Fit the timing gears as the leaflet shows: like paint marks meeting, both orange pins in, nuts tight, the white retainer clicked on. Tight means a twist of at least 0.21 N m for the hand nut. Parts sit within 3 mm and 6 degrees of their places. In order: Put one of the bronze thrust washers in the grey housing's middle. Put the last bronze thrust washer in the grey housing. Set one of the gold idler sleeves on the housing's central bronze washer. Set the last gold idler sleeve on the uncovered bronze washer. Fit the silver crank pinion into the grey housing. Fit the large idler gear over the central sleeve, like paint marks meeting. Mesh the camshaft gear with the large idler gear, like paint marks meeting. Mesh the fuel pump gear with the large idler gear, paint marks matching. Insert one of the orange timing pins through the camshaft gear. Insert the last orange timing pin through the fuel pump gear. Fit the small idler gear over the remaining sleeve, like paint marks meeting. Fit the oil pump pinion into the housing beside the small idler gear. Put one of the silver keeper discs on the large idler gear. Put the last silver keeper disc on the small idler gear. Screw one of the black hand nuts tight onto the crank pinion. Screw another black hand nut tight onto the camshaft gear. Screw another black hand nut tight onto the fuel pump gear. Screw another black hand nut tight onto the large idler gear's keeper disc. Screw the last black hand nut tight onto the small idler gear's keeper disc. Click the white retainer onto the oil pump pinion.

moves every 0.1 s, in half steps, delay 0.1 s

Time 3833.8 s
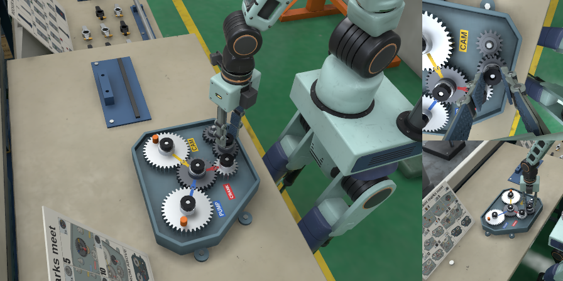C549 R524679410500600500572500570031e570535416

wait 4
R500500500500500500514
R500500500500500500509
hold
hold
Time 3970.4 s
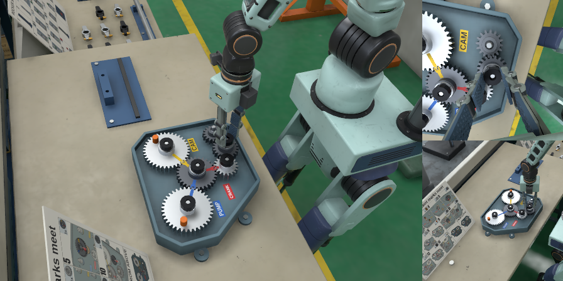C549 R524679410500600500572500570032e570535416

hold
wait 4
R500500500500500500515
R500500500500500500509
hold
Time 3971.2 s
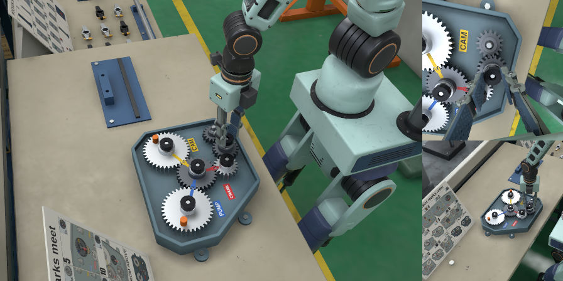C549 R524679410500600500572500570033e570535416

hold
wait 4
R500500500500500500478
hold
hold
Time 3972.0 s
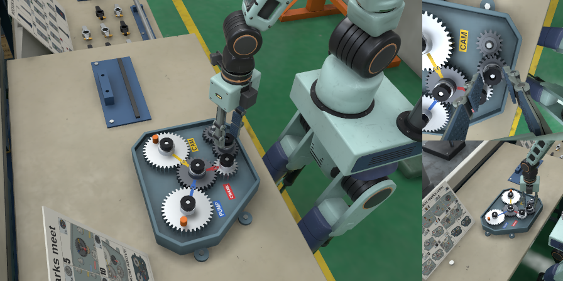C549 R524679410500600500572500570037e570535416

hold
hold
hold
hold
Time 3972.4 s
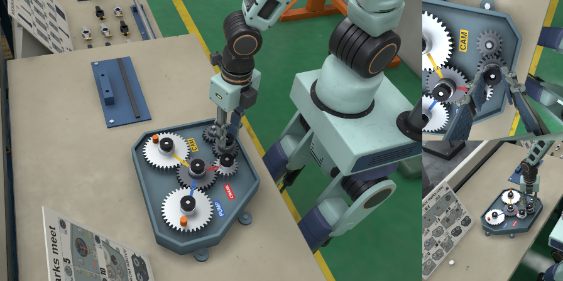C549 R524679410500600500572500570031e570535416

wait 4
R500500500500500500514
R500500500500500500509
hold
hold
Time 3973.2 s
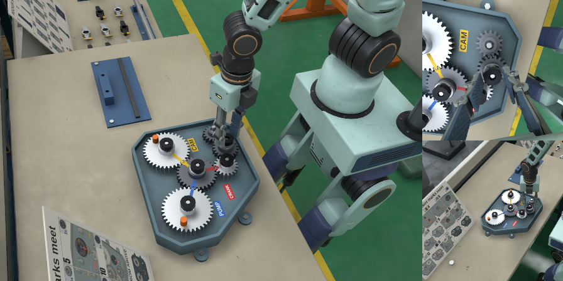C549 R524679410500600500572500570041e570535416

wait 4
R500500500500500500478
hold
hold
hold
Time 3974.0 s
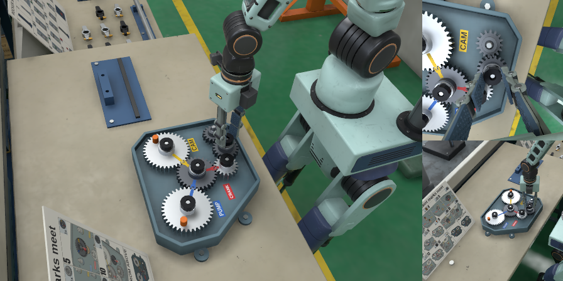C549 R524679410500600500572500570032e570535416

hold
hold
hold
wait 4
R500500500500500500515
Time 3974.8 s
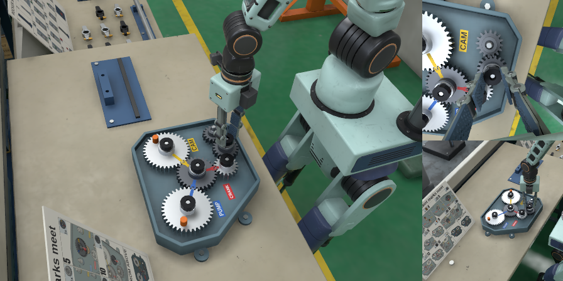C549 R524679410500600500572500570031e570535416

R500500500500500500509
hold
hold
hold
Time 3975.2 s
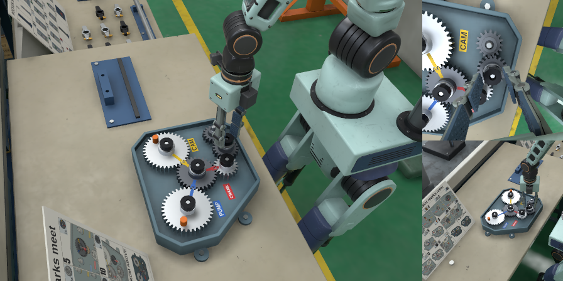C549 R524679410500600500572500570040e570535416

hold
hold
hold
R500500500500500500478
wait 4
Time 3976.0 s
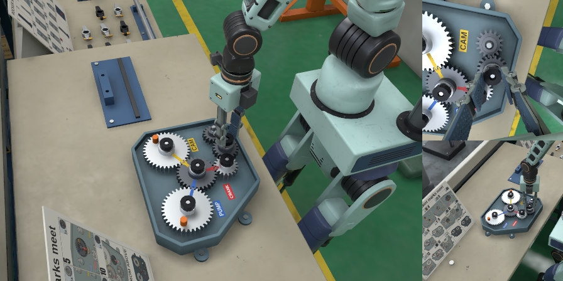C549 R524679410500600500572500570032e570535416

hold
hold
hold
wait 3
R500500500500500500514
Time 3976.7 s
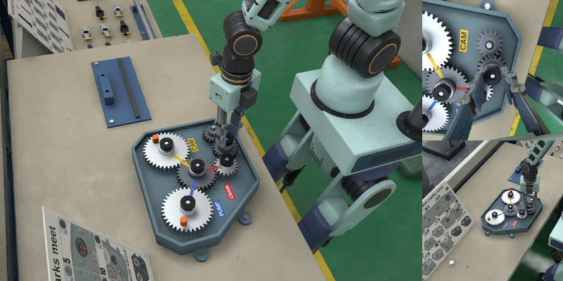C549 R524679410500600500572500570031e570535416

R500500500500500500509
hold
hold
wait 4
R500500500500500500478
